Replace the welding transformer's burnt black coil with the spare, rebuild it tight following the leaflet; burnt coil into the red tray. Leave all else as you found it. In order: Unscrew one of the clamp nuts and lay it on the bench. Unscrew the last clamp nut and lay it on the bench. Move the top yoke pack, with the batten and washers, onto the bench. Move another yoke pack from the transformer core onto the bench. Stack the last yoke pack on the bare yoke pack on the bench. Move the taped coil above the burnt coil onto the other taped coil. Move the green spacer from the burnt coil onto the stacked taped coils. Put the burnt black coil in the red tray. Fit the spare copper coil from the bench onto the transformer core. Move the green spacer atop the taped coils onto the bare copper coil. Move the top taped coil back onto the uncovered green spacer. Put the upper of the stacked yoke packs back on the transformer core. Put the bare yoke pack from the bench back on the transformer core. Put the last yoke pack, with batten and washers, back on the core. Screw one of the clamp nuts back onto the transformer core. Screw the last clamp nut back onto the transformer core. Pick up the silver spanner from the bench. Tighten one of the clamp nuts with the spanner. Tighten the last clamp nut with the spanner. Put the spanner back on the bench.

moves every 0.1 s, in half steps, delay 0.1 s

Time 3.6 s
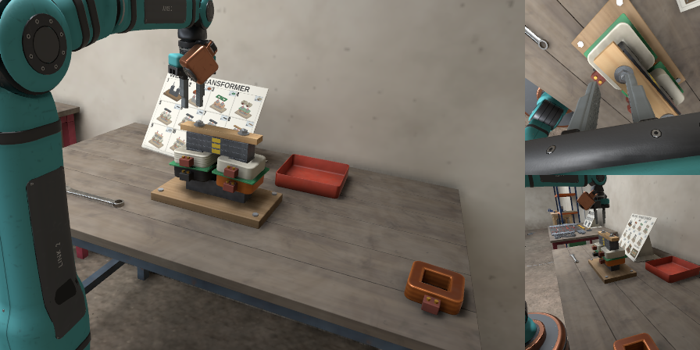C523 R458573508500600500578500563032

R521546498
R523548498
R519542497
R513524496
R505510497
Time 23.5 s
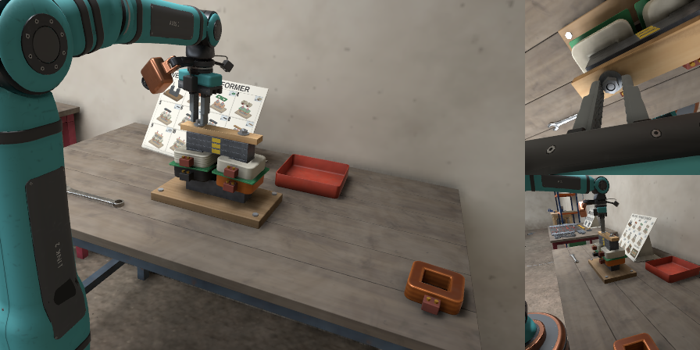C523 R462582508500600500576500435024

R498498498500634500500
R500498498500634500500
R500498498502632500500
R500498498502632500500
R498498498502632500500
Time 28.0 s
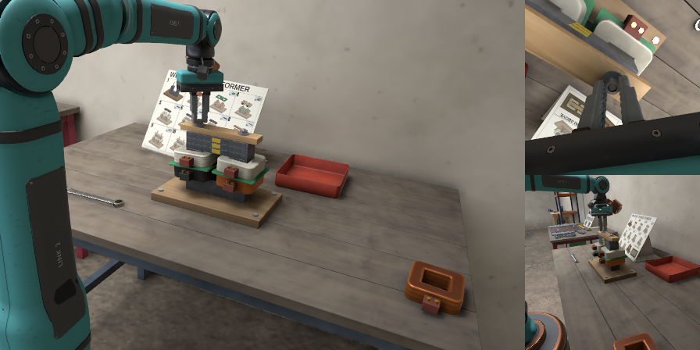C523 R462582508500600500414500449017

R501498494498366502500
R501498494498366500500
R499498494498366502500
R499498494498366500500
R499498494498366500500
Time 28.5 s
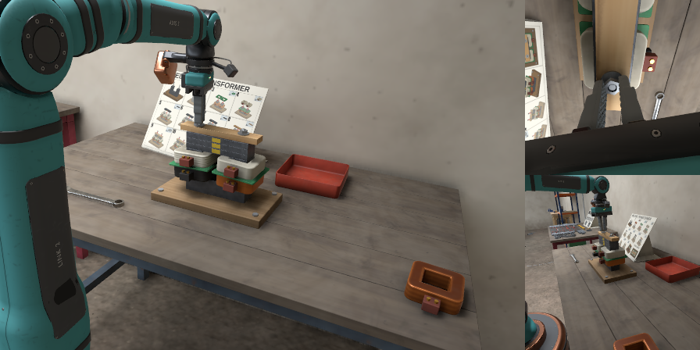C523 R462582508500600501500501400017

R501498494498366500500
R501498494498366500500
R501498494498394500500
R501498494498438500500
hold
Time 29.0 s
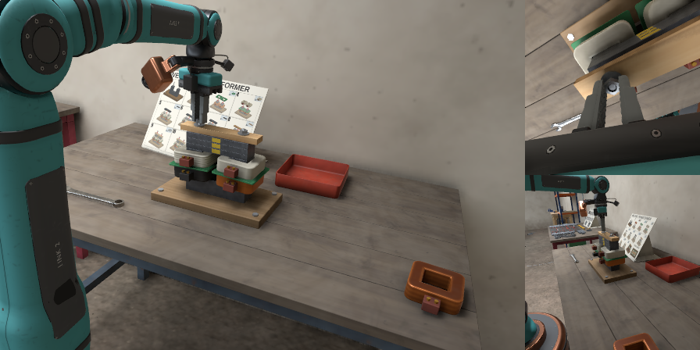C523 R462582508500600501584501446017

hold
hold
R500498498500500500500
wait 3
R501498496500500500510
R501498494498500500507
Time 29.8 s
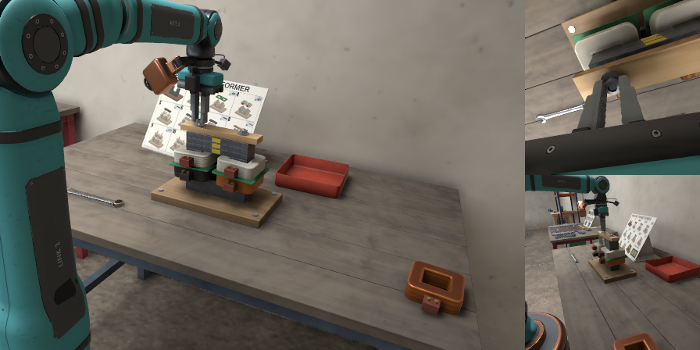C523 R462582508500600501589501455017

hold
R499498496498508500500
R498498498500546500500
R498498498500590500500
R500498498500622500500
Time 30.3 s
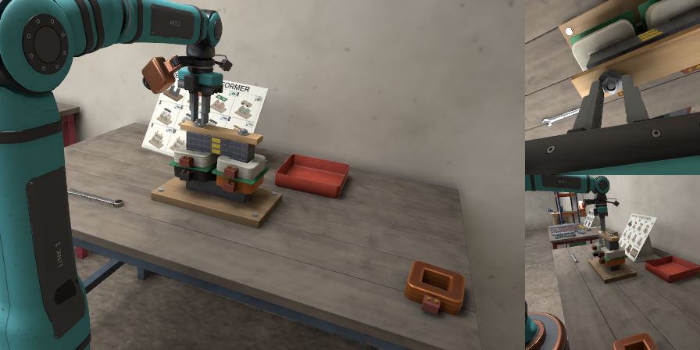C523 R462582508500600500581500442024

R500498498500632500500
R500498498500634500500
R498496498500634500500
R498496498500632498500
R500498498500632498500
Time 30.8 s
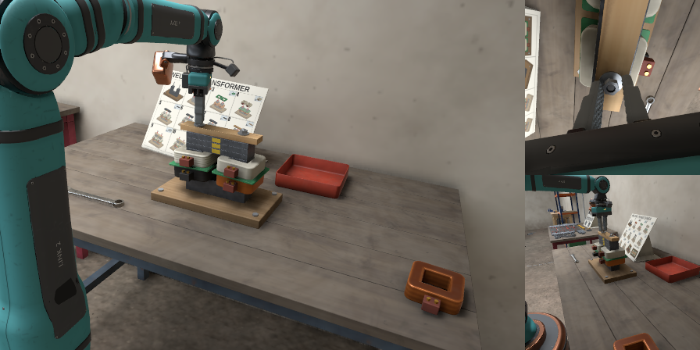C523 R462582508500600499493499400024

R501498496502632498500
R501498496502634500500
R498496498502632500500
R498498498500632500500
R500498500500632498500
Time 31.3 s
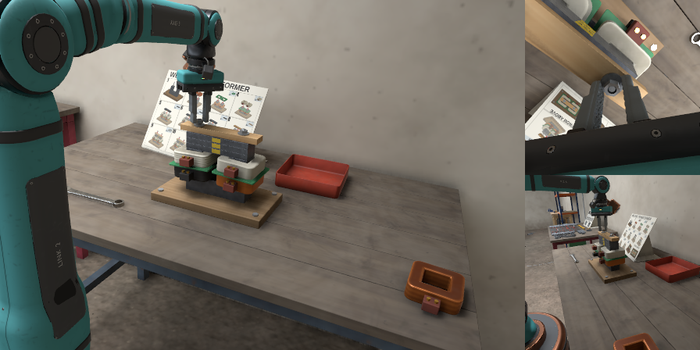C523 R462582508499600500406499465024

R500498498500634498500
R500498498500634498500
R498498498500632500500
R498498498500632500500
R498498498500632500500
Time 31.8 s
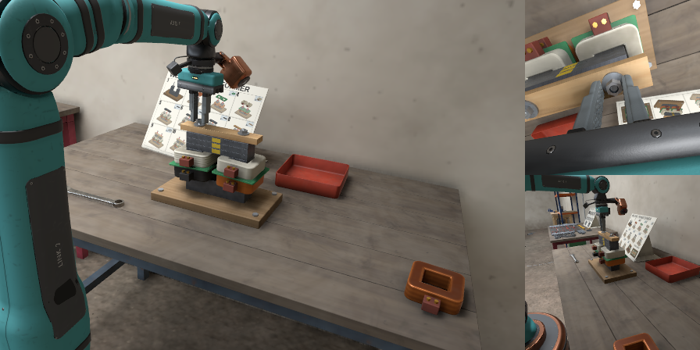C523 R462582508499600500416499555024

R500498498500634498500
R500498498500634500500
R500496498500632500500
R500496498500632500500
R500498498498632500500
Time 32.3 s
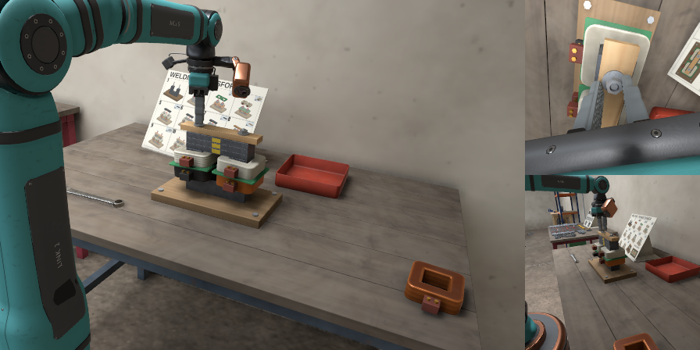C523 R462582508500600501515499599024

R500498498498634500500
R498498498498630500500
R498498498500596500500
R498498498500550500489
R500498498
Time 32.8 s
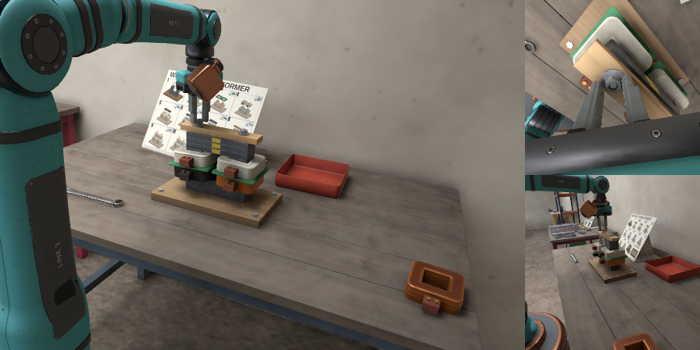C523 R462582508501600500583499556023

R498498498500502502500
hold
R499498496500496500500
R499498496500462500500
R499498496500418500500
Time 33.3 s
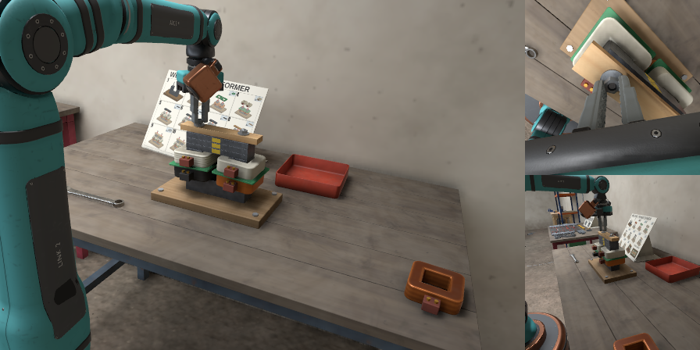C523 R462582508501600500581499558017

R499496496500384500500
R499496496500372500500
R497496495500370500500
R497496495500370500500
R497496495500370500500
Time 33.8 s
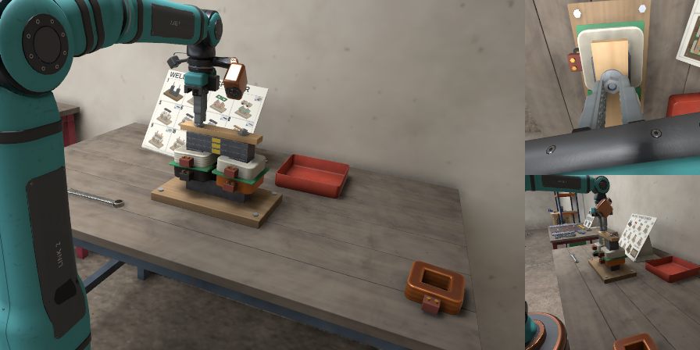C523 R462582508500600501511499599017

R497496493500370500500
R497496493498370500500
R497496493498370500500
R497498491498370500500
R499498492500370502500
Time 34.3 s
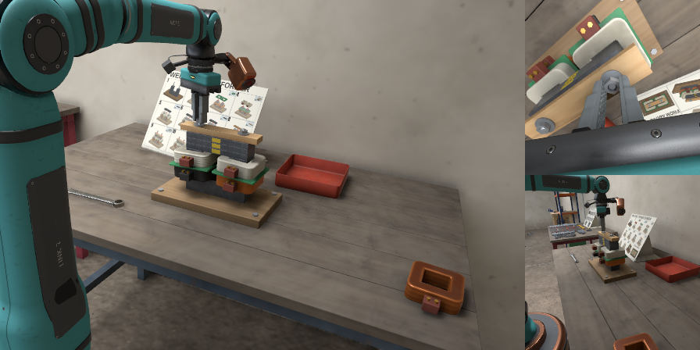C523 R462582508501600500422500563017

R499498492500370502500
R501498494500370502500
R501498494498370500500
R499498494498370500500
R499498494498370500500
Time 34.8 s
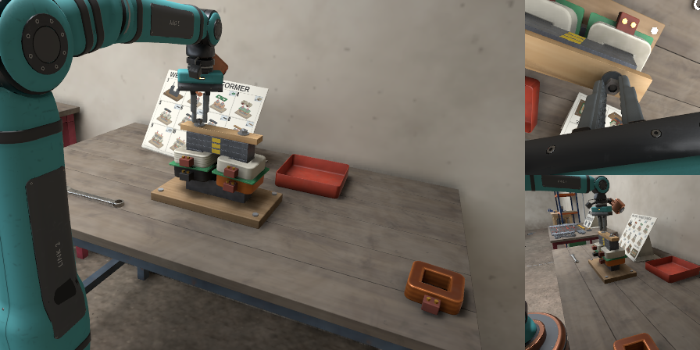C523 R462582508500600500405500469017

R499498494500368502500
R499498494498366502500
R499498494498366502500
R499498494498368500500
R499498494498370502500
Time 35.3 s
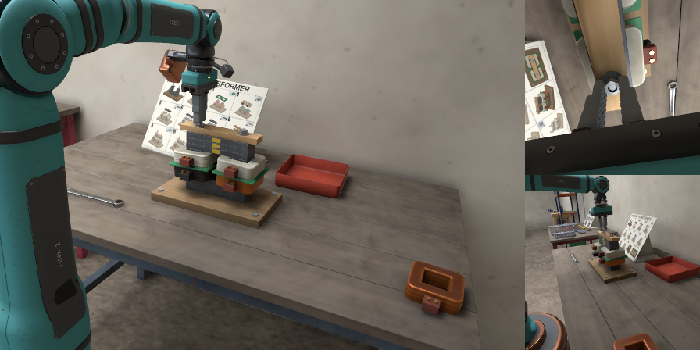C523 R462582508500600501487501401017

R499498494498370500500
R499498494496370499500
R499498494498370500500
R499496494498402500500
R499494494498446500500
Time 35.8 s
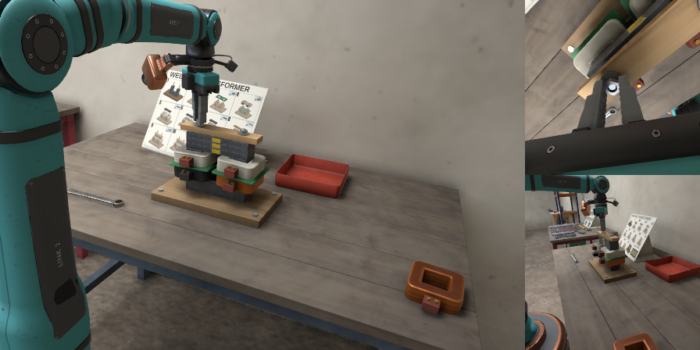C523 R462582508500600501569500428017

R499492494498482500500
hold
hold
hold
R499482494
R499468494498506500500
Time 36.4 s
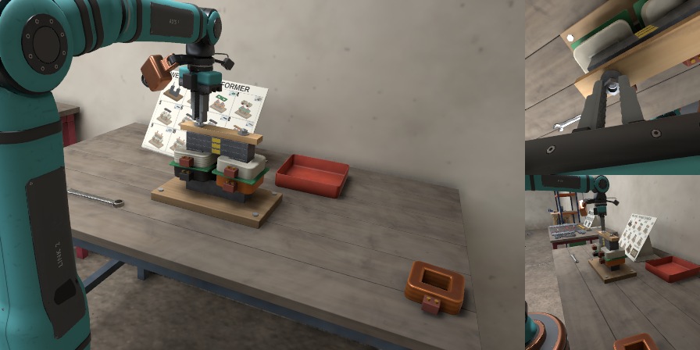C523 R462581508500600501579500438017

R494458489498532500500
R486466487500564500500
R479480482500594500500
R474490477502612502500
R474498475502622502500
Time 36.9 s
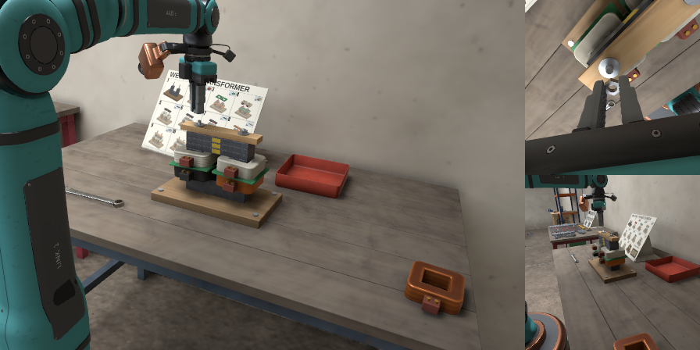C523 R460575506501600500555499416017

R474502475502624500500
R474504475500624500500
R472506475500624500500
R470508474502626500500
R470512474502626500500
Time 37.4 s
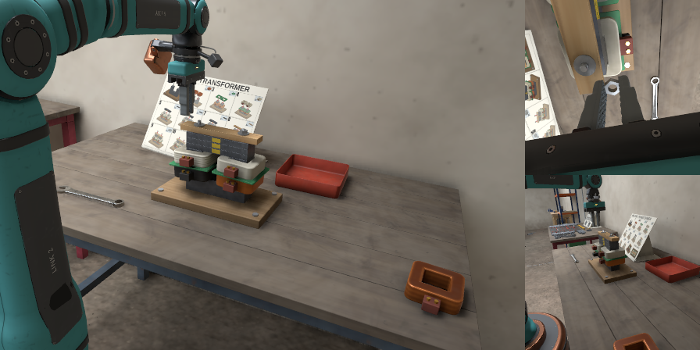C523 R454576500500600500454500411017

R472516475502624500500
R472520475500624500500
R472524475500624500500
R470528474500624500500
R470534474500624500500
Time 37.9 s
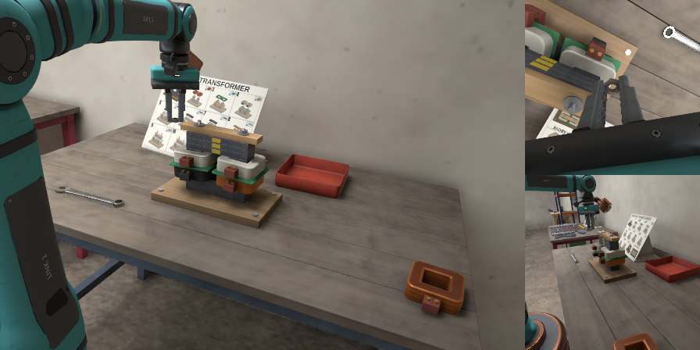C523 R448580496500600500402500479017

R470540472500624500500
R470550472500624500500
R470558472500624500500
R470574472500622498500
R468588472500620500500
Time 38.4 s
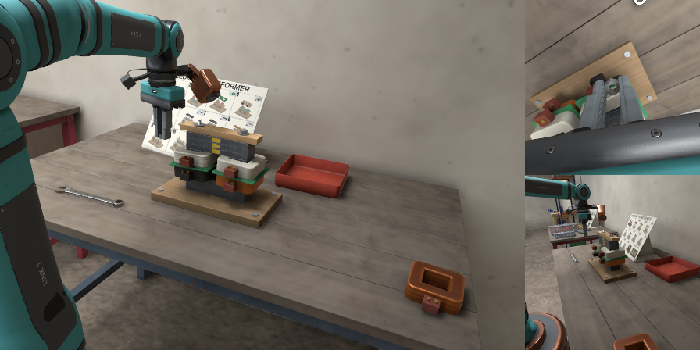C523 R441592490500600501434499575017

R470606474500610500500
R472614475500600500500
R474620477500588500500
R474620477500580500500
R479610480500566500500
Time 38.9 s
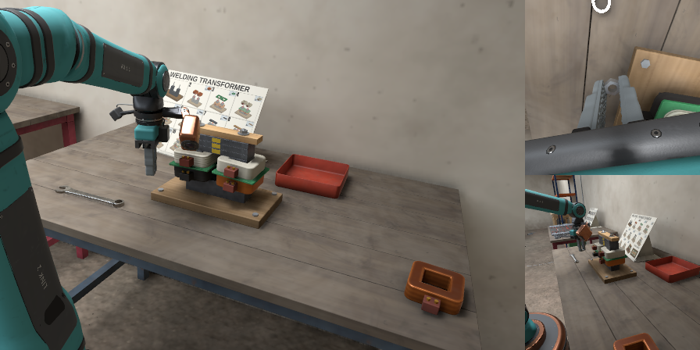C523 R435614485501600500502500600017

R484596485500548500500
R492572490500528502500
R497550495
R500524498500504500500
R500508498500502500515
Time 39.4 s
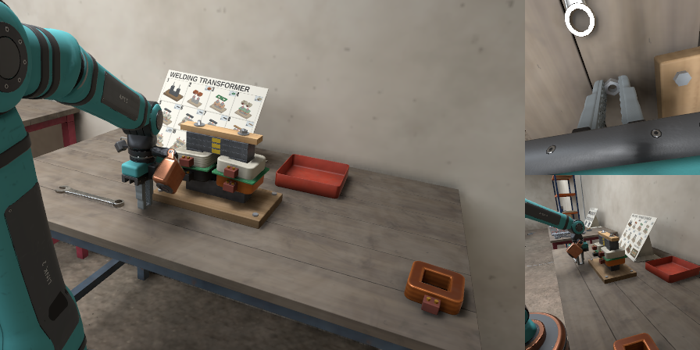C523 R432634482500600500537500593017

hold
R498498498500500500500
hold
hold
hold
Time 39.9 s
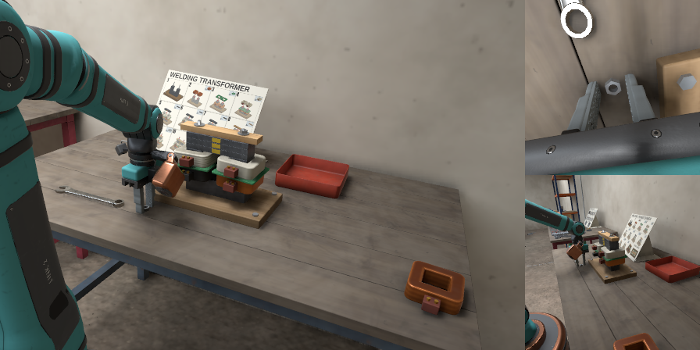C523 R432636482500600500537500593032

R500482498
R502460498
R511428498500504500500
R523406496500508500500
R542392493500512500500
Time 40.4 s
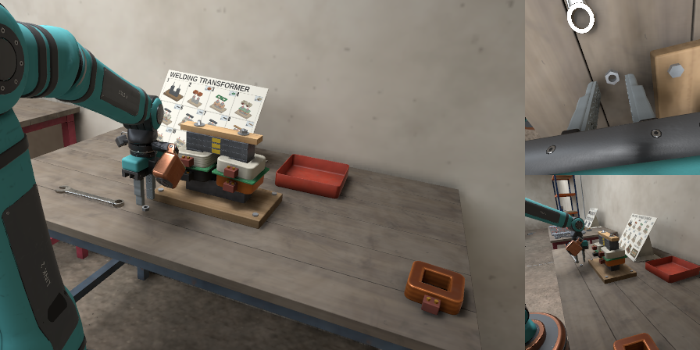C523 R433625482500600500539500592032

R554388493500516500500
R562386493500520500500
R564388493500520500500
R568388494500520500500
R572392496500520498500
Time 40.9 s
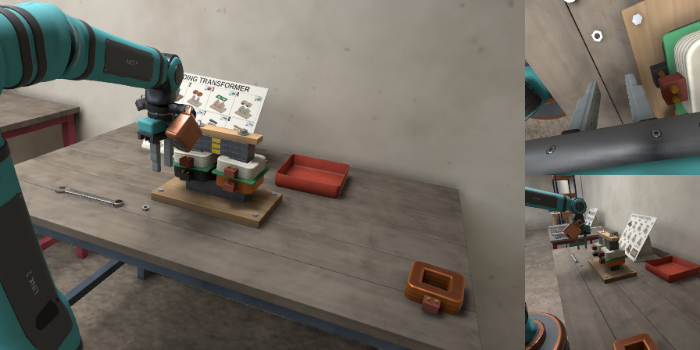C523 R447600481500600500551500586032

R579396504500522498500
R584404509500524498500
R592414518500524500500
R599424526498524500500
R607436537498524500500
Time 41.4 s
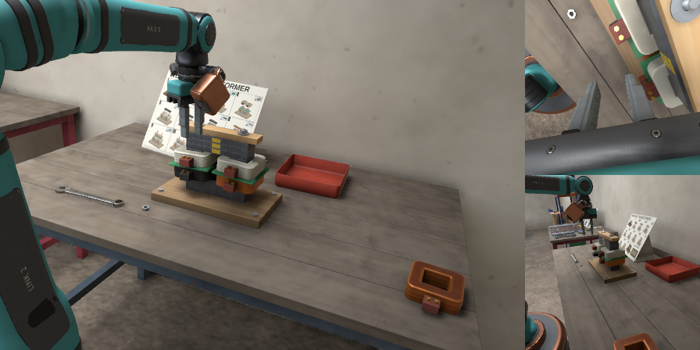C523 R466580483500600500566500575032

R610450544498524500500
R607466547500522498500
R599476548500520498500
R578486540500516498500
R556494530
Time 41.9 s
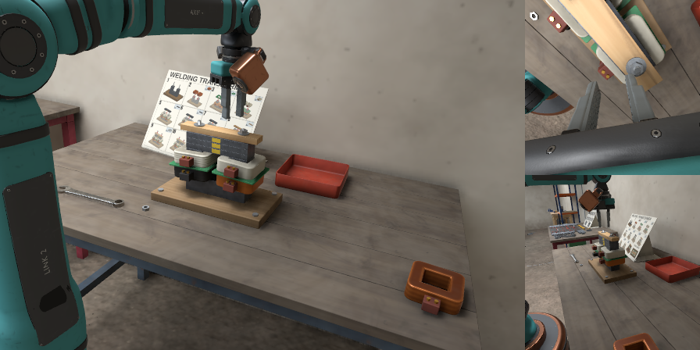C523 R487572492500600500576500564032

R528498515500506498500
hold
hold
hold
hold
hold
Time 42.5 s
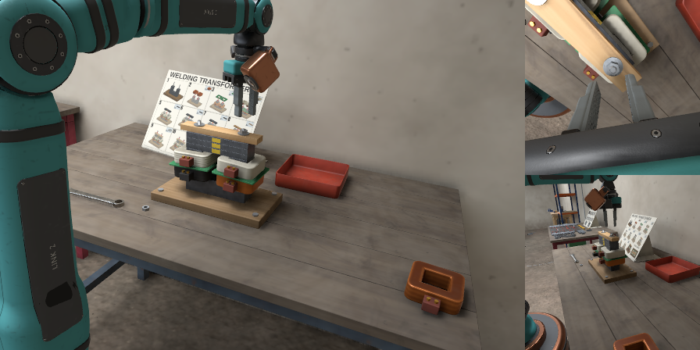C523 R492572496501600500579500561032

R500510500
R500524500
R500542502502498502500
R498550502
R498546502
R498536502
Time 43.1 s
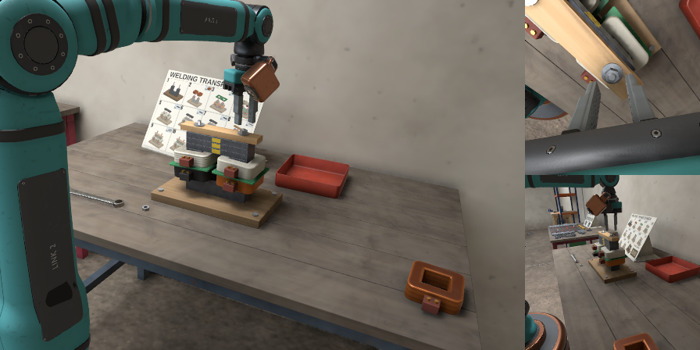C523 R492578496500600500578500562032

R498520500
hold
hold
hold
R500498498500500500468
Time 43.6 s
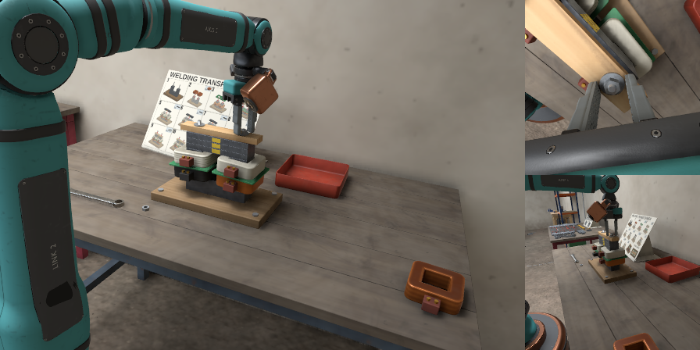C523 R492583496500600500578500562032

hold
hold
hold
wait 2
R500498500500454500500
R500496500500410500500
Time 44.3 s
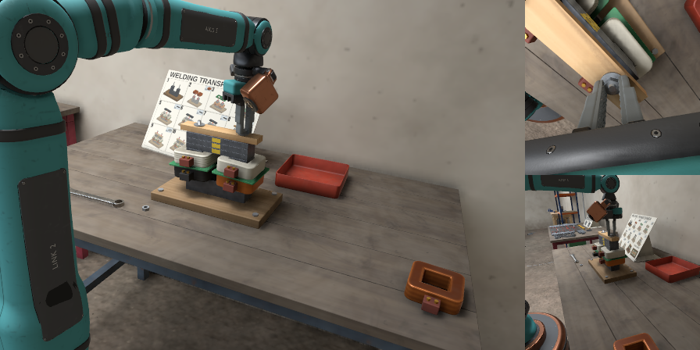C523 R492583496500600500578500562016

R500496500500374500500
R500496498502368498500
R498496498502366498500
R498496498502368498500
R498496498502370500500
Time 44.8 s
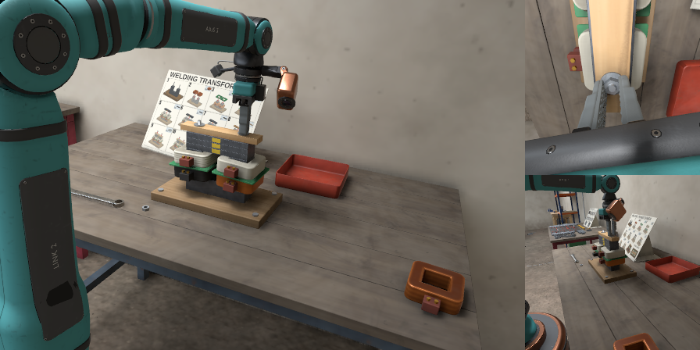C523 R492583496500600499495501600016

R498496498502370500500
R498496498502368500500
R498496498502368500500
R499496496502368500500
R501496496500370500500
